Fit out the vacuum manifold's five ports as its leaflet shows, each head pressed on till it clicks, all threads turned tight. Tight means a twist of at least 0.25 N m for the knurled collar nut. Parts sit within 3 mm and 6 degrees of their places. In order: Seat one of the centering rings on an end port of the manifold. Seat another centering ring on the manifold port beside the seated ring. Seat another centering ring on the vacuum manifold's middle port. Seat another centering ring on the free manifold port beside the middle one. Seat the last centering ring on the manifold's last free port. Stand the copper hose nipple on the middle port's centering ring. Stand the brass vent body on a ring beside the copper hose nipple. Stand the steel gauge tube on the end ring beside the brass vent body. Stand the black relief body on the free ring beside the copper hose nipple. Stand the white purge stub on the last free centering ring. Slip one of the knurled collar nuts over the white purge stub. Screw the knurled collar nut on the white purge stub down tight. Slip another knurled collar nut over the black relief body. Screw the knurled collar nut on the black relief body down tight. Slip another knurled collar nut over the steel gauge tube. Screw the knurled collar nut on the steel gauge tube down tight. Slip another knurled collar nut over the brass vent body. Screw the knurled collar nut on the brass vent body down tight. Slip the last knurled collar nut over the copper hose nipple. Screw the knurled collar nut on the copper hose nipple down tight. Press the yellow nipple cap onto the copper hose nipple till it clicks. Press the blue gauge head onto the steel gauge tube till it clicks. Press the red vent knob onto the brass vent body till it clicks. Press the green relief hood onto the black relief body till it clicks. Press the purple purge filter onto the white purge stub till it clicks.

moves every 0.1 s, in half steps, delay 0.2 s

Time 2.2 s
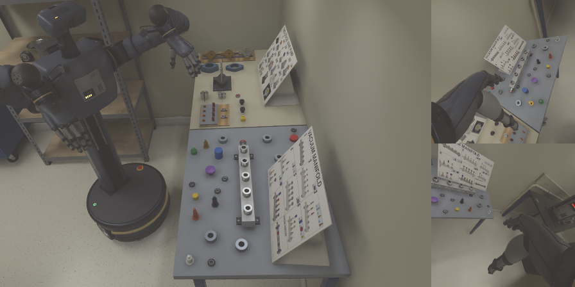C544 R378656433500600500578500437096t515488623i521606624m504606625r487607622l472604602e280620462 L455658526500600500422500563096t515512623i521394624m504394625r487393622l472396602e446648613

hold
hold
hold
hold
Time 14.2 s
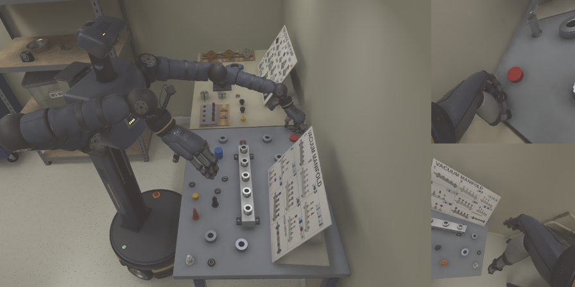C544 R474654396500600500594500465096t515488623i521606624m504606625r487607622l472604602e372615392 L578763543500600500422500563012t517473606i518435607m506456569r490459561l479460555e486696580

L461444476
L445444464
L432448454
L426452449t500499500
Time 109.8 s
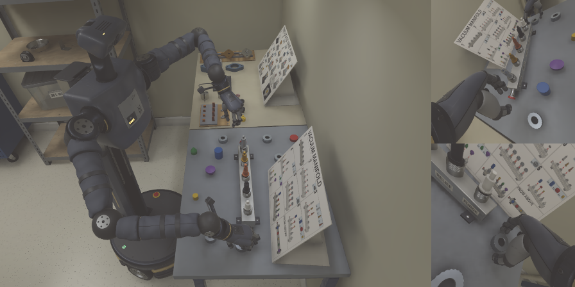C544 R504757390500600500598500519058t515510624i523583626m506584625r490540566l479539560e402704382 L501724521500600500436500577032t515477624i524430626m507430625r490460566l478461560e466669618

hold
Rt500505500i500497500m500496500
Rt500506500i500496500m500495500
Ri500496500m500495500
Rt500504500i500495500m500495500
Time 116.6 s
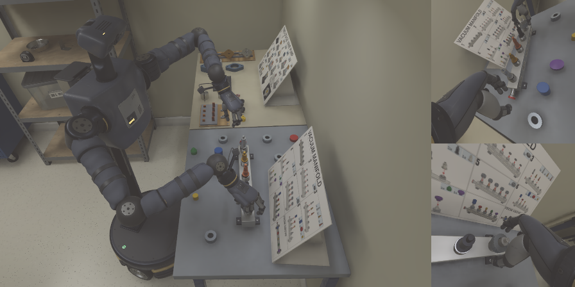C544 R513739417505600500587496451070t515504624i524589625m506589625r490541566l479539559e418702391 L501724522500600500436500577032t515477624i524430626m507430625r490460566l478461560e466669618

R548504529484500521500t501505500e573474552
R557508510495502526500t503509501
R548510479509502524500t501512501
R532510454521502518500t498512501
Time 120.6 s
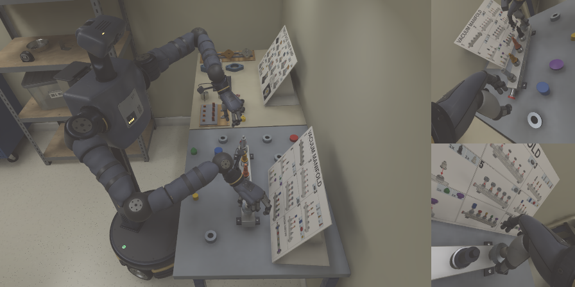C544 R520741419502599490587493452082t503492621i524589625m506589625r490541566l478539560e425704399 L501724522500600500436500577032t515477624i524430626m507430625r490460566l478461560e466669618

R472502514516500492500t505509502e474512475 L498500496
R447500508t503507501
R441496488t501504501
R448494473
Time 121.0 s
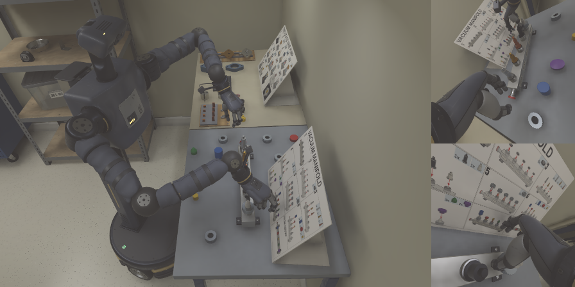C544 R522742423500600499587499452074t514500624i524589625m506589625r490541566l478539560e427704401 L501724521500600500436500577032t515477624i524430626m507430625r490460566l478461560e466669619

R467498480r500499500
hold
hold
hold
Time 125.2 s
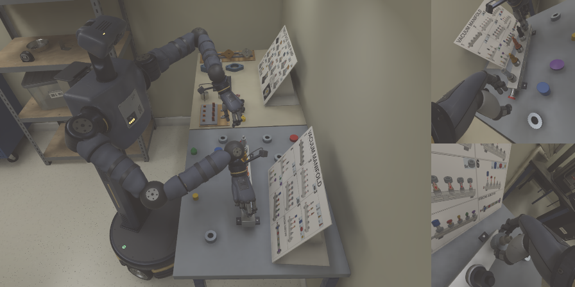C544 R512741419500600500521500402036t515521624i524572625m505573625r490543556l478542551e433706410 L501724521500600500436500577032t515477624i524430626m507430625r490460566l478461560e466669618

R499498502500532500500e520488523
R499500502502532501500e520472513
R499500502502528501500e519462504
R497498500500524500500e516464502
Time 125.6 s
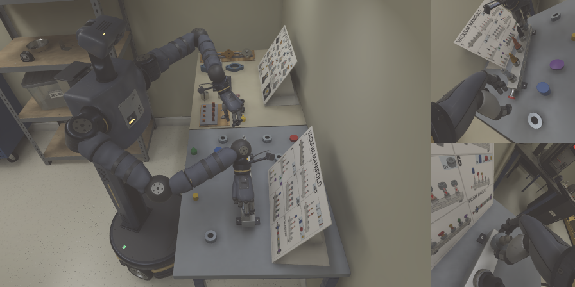C544 R512741419501600500498500400036t515521624i524572625m505573625r490543556l478542551e437705415 L501724521500600500436500577032t515477624i524430626m507430625r490460566l478461560e466670618

R497498500500514500500
hold
hold
Rt503524493i498486496m500489496
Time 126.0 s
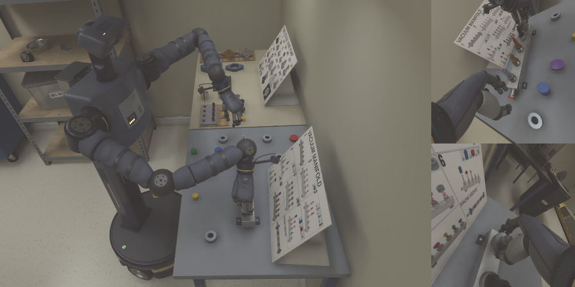C544 R512741419500600499484499401036t515521624i525572625m505573625r490543556l478542551e440699416 L501724521500600500436500577032t515477624i524430626m507430625r490460566l478461560e466669618

Rt501509498i499495499m500496499e501494496
Rt500499500i500501500m500501500
Rt500498500i500502500m500502500
Rt500497500i500503500m500503500
Rt500496500i500504500m500504500
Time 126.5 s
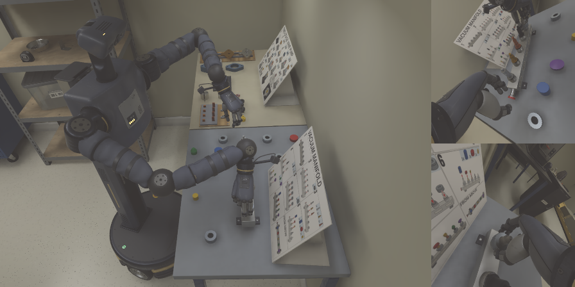C544 R512741419500600499484500401039t515519624i525573625m506574625r490543556l478542551e441698416 L501724521500600500436500577032t515477624i524430626m507430625r490460566l478461560e466670618

Rt500497500
Rt500498500m500499500r500499502l500499501
Ri499500500m500499500r500499504l500499504
Rt500501500r500498507l501497504
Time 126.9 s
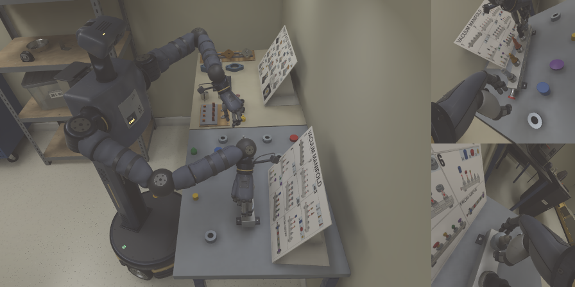C544 R512741419500600500484500401047t515516624i525577625m506578625r490543556l478542551e441698416 L501724521500600500436500577032t515477624i524430626m507430625r490460566l478461560e466670618

Rl501499505
Rr500500502
Rr500500502l500500503
Rt500496500i500504500m501505500r500500502
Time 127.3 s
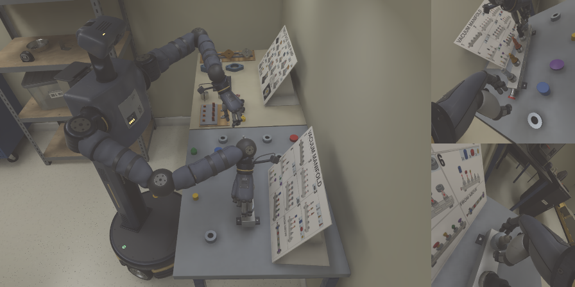C544 R512741419500600500484500401046t515516624i524577625m506577625r490541562l478539555e441698416 L501724521500600500436500577032t515477624i524430626m507430625r490460566l478461560e466670618

R500500500500492500500t500492500i500508500m501508500l500500502e497488488
R500500500500482500500r500500502e494480475
R498500499500474500500m500504500
R499498502500468500500
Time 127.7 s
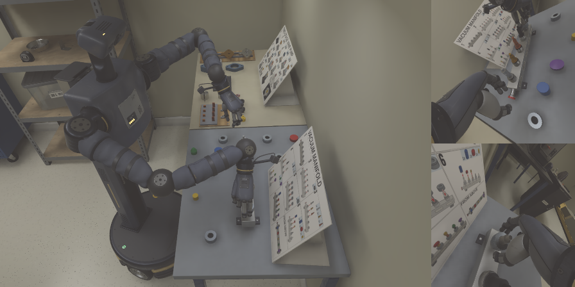C544 R512741419500600500487500401054t515513624i524581626m506581625r490541564l478539558e440697415 L501724521500600500436500577032t515477624i524430626m507430625r490460566l478461560e466670618

R500500500500466500500
R500500500500464500500
R500500500500464500500
R498498499500466500500
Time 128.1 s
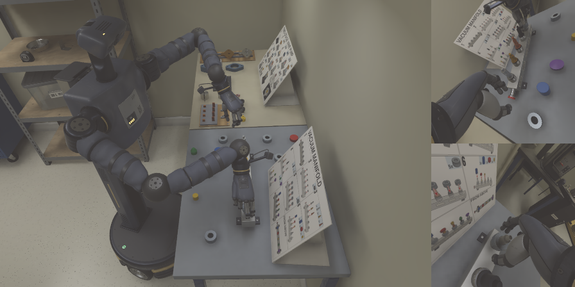C544 R512741419500600500509500400062t515508624i524585625m506585625r490541566l478540559e437696409 L501724521500600500436500577032t515477624i524430626m507430625r490460566l478461560e466670618

R498500499500466500500
R500500500500464500500e477494470
R500500500500464500500
R500498500501466498500
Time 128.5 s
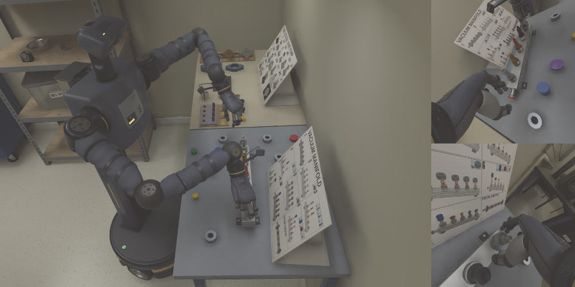C544 R512741419500600499535499406062t515508624i524585625m506585625r490541566l478540559e433696402 L501724521500600500436500577032t515477624i524430626m507430625r490460566l478461560e466670618

R500500500501466498500
R500498500500466500500
R500500500500464500500
R500500500500464500500
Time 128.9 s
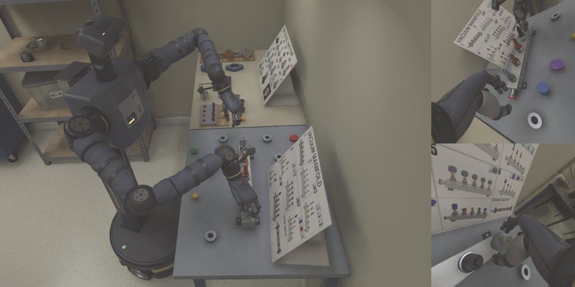C544 R512741419501600500559499419062t515508624i524585625m506585625r490541566l478540559e428695397 L501724521500600500436500577032t515477624i524430626m507430625r490460566l478461560e466669618

R498500499500466500500
R498498499500468500500
R500500500500472500500
R500500500502480501500
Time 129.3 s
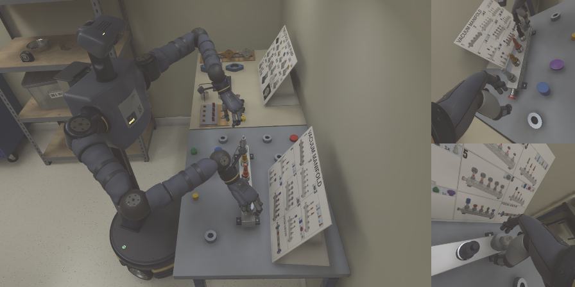C544 R512741419500600499578499438062t515508624i524585625m506585625r490541566l478540559e423695392 L501724521500600500436500577032t515477624i524430626m507430625r490460566l478461560e466669618

R500500500503490500500
R500500500501496498500
hold
hold
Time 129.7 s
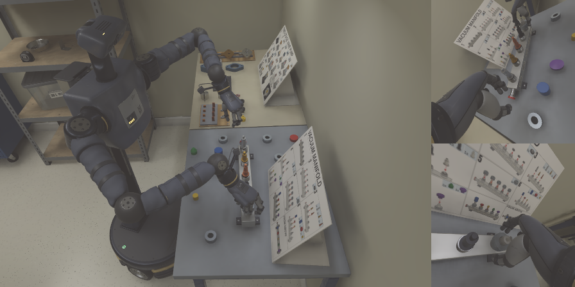C544 R512741419500600500587500451062t515508624i524585625m506585625r490541566l478540559e420694390 L501724521500600500436500577032t515477624i524430626m507430625r490460566l478461560e466669618

R508496479500500487500t500496500i500504500m500504500
R519494464498500476500
R524496491490500487500
R529500524482502504500
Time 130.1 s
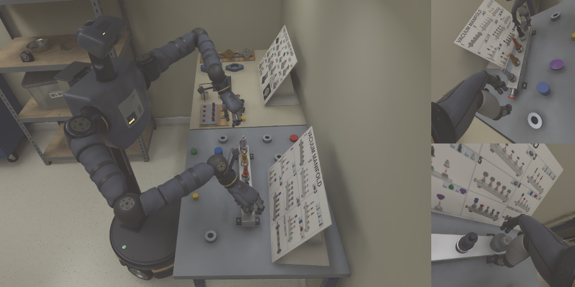C544 R513740417504600500587496452064t515507624i524586625m506586625r490541566l478540559e419695389 L501724522500600500436500577032t515477624i524430626m507430625r490460566l478461560e466669618

R542504531482502517500
R553506520492502524500t506506501 L505502504
R553508492504502525500t505510501
R542510467514502521500t502512501
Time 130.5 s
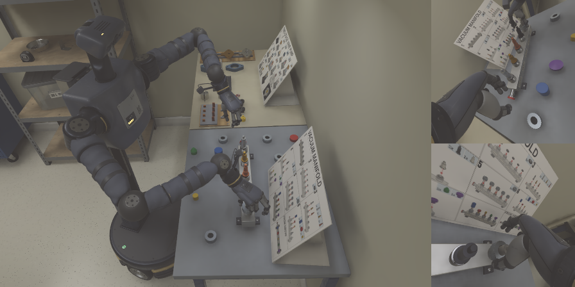C544 R518741418504599490587492452077t511497624i524589625m506589625r490541566l478540559e425695394 L500724521500600500436500577032t515477624i524430626m507430625r490460566l478461560e466669618

R519508452523502510500t498510500
R495504446526502499500t495507500
R473500452521500488500t492503500
R458498463516500479500t489498500
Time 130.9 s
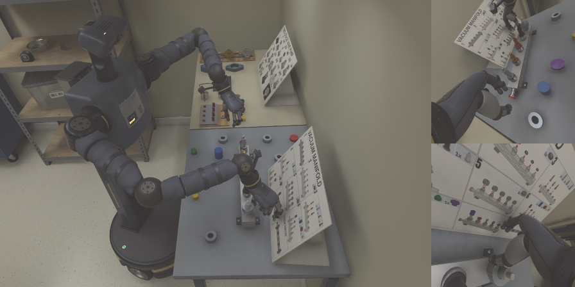C544 R527742415490599500587509451067t522507625i524589625m506589625r490541566l478540559e433692402 L501724522500600500436500577032t515477624i524430626m507430625r490460566l478461560e466669619

R447496488504500475500t488492500e424516438
R443496510491500476500t486484500
R456496539483498482500t491480499
R481496556476500492500t498481499
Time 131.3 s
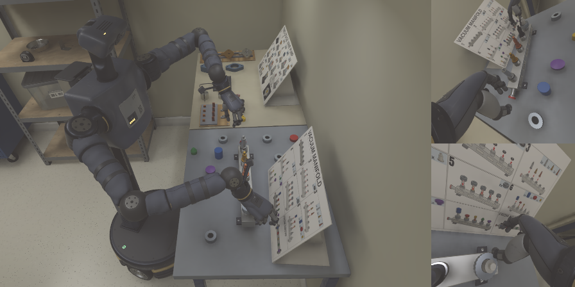C544 R521741408503599510587502450053t517521624i524589625m506589625r490541566l478540559e421695390 L501724521500600500436500577032t515477624i524430626m507430625r490460566l478461560e466669618

R511498556475500504500t502489499
R528502549482500514500t504494500 L505502504
R517506538500500517500t506499500
R494506525518502513500t506503501 L500500497
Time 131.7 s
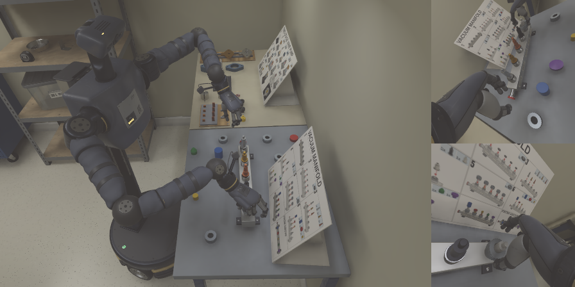C544 R517740416510599494587488452076t507498623i524589625m506589625r490541566l478540559e420697391 L500724521500600500436500577032t515477624i524430626m507430625r490460566l478461560e466669618

R468500499515502506500t504506501
R455494476506500502500t502507501
R466496482r500499500
R488498493
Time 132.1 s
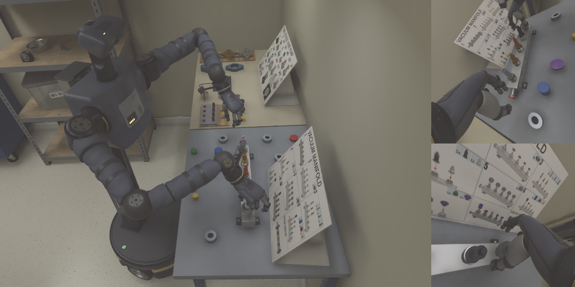C544 R516741421500600499587499451075t514499624i524589625m506589625r490541566l478540559e424697394 L501724522500600500436500577032t515477624i524430626m507430625r490460566l478461560e466669618

hold
L502500501
hold
hold
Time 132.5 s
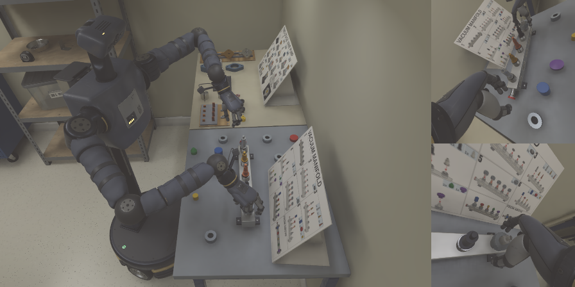C544 R512741419500600500587500451070t515504624i524589625m506589625r490540566l478540559e420697390 L501724521500600500436500577032t515477624i524430626m507430625r490460566l478461560e466669618

R498498499
hold
R500498500
hold
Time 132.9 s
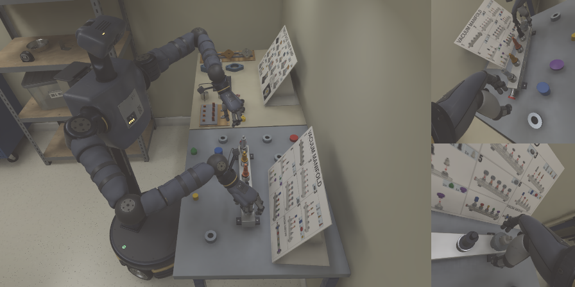C544 R512741419500600500587500451070t515504624i524589625m506589625r490540566l478540559e420697390 L501724521500600500436500577032t515477624i524430626m507430625r490460566l478461560e466669618

hold
hold
Rt500505500i500495500m500495500
hold
Rt500505500i500495500m500495500
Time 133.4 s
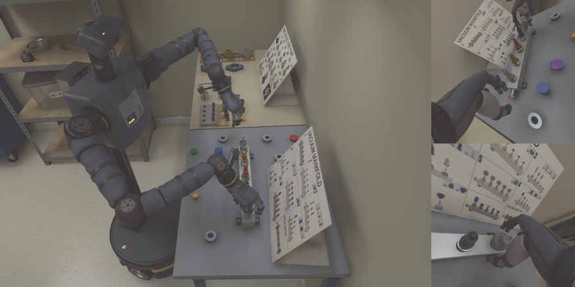C544 R512741419500600500587500451070t515504624i524589625m506589625r490540566l478540559e420697390 L501724521500600500436500577032t515477624i524430626m507430625r490460566l478461560e466669618

Rt500505500i500495500m500495500
Rt500505500i500495500m500495500
Rt500505500i500495500m500495500
Rt500504500i500495500m500495500
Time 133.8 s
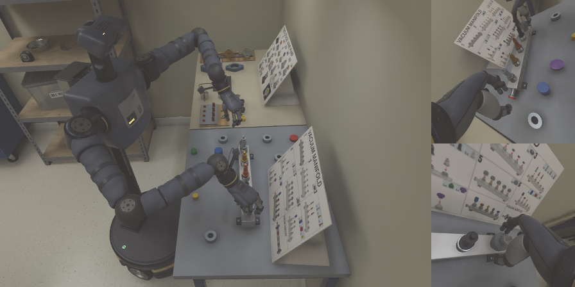C544 R512741419500600500587500451056t515511624i524582625m506582625r490540566l478540559e420697390 L501724521500600500436500577032t515477624i524430626m507430625r490460566l478461560e466669618

Rt500504500i500495500m500495500
Rt500504500i500495500m500495500
Rt500504500i500495500m500495500
Rt500504500i500499500m500501500
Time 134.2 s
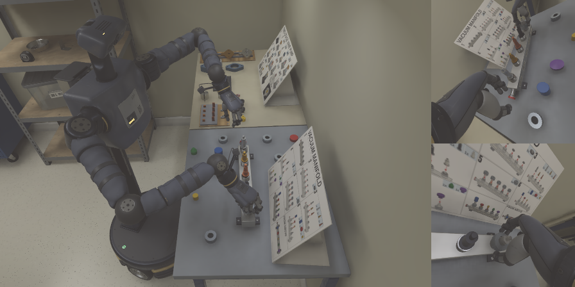C544 R512741419500600500587500451045t515516624i524575625m506576625r490540566l478540559e420697390 L501724521500600500436500577032t515477624i524430626m507430625r490460566l478461560e466669618

Rt500504500m500501500
Rt500505499i499496499m500497499
Rt502518497i499488498m500489498r500500497l501500498
Rt503529492i498482496m499484495
Rt503532489i498481495m499483494r500500497l501500497
R499500502500506500500t503534489i498481495m499483494r500500497e504494501
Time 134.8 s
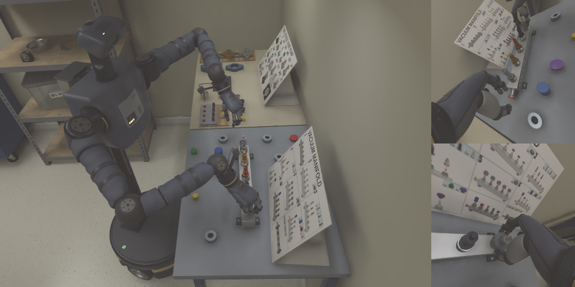C544 R512741419500600500587500451039t515520624i524573625m506574625r490540565l479540559e420697390 L501724521500600500436500577032t515477624i524430626m507430625r490460566l478461560e466669618

R499500502500520500500r500500497l500500498
R498500499500530500500t504533489r500500497l500500498
R498500499500536500500t506533489m500482494r500500497l500501498
R498500499500538500500
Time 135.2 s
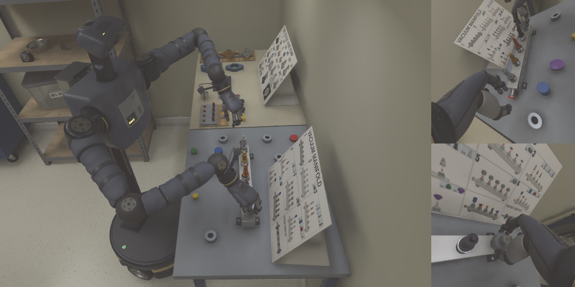C544 R512741419500600500584499446036t513521624i525572625m506573625r490540561l479540555e421696391 L501724521500600500436500577032t515477624i524430626m507430625r490460566l478461560e466669618

R497500498500538500500t510533489i496482495r500501497l500501498
R497500498500538500500
R497500498499540502500
R497500498499540502500t512533489r499501499l500501499e527498528
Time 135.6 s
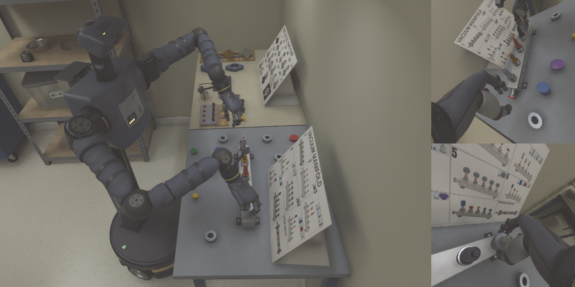C544 R512741419501600500567499426036t510521624i526571625m507573625r491540558l479541553e425698396 L501724522500600500436500577032t515477624i524430626m507430625r490460566l478461560e466669619

R496500499502540501500t514534489l500501499
R496500499502538501500
R496500499500534500500t517534489r500502499
R499500502500524500500
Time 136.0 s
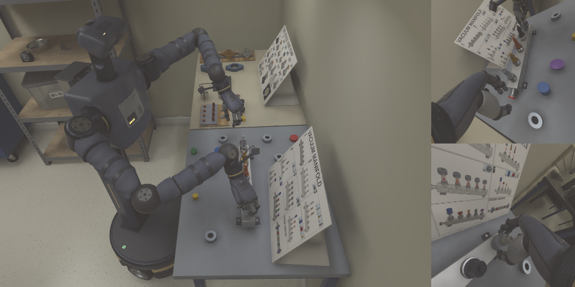C544 R512741419501600500544500410036t507521624i526571625m507574625r490542557l478542551e430698401 L501724522500600500436500577032t515477624i524430626m507430625r490460566l478461560e466669618

Rt518534488i495480494
hold
R499500502500504500500
Rt520535488
